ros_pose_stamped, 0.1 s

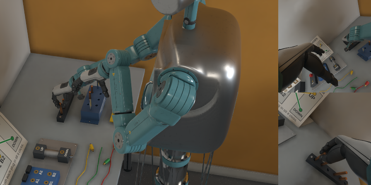R 532 -189 86, 7 0 -100, 100 -1 7, 1, tips 15 40 124, 24 57 126, 6 54 125. L 346 -23 351, 0 0 -100, -100 0 0, 96, tips 15 12 123, 21 -106 124, 4 -106 125. Base. Camera 13 1217 1565, 9 -72 -69, -99 -16 4
right_pose: {position: {x: 0.5321, y: -0.1890, z: 0.0862}, orientation: {x: 0.709, y: 0.704, z: 0.026, w: 0.024}}
right_gripper: {position: 0.0007}
right_thumb: {thumb_x: 0.0154, thumb_y: 0.0397, thumb_z: 0.1243}
right_index: {index_x: 0.0240, index_y: 0.0567, index_z: 0.1259}
right_middle: {middle_x: 0.0062, middle_y: 0.0540, middle_z: 0.1252}
left_pose: {position: {x: 0.3460, y: -0.0231, z: 0.3513}, orientation: {x: 0.707, y: -0.707, z: 0.000, w: 0.000}}
left_gripper: {position: 0.0960}
left_thumb: {thumb_x: 0.0152, thumb_y: 0.0120, thumb_z: 0.1231}
left_index: {index_x: 0.0212, index_y: -0.1056, index_z: 0.1243}
left_middle: {middle_x: 0.0041, middle_y: -0.1062, middle_z: 0.1253}
base: {forward: 0.0000, left: 0.0000, turn_left: 0.000}

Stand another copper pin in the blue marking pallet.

right_pose: {position: {x: 0.5188, y: -0.1961, z: 0.1222}, orientation: {x: 0.709, y: 0.705, z: 0.026, w: 0.024}}
right_gripper: {position: 0.0003}
right_thumb: {thumb_x: 0.0160, thumb_y: 0.0469, thumb_z: 0.1221}
right_index: {index_x: 0.0229, index_y: 0.0527, index_z: 0.1245}
right_middle: {middle_x: 0.0060, middle_y: 0.0517, middle_z: 0.1240}
